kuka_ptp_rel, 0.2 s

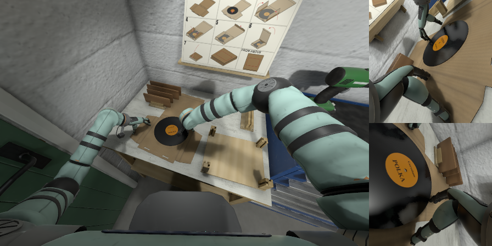R joints 93 19 -116 81 61 -59 94, 533 -15 18, 12 -32 -94, 89 46 -5, 81, tips 13 -10 103, 17 81 106, 3 90 105. L joints 22 33 -10 91 78 -81 -15, 500 254 14, 6 3 -100, -63 77 -2, 81, tips 13 10 103, 18 -89 104, 4 -90 106. Torso joints 292. Base. Head 1 49. Camera 110 3 593, 60 1 -80, 2 -100 0

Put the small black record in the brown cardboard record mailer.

R: PTP_REL {A1 0.03, A2 0.02, A3 0.02, A4 -0.03, A5 0.04, A6 0.04, A7 -0.08}
L: SET_middle({middle_x -0.5, middle_y -0.2, middle_z -1.0})
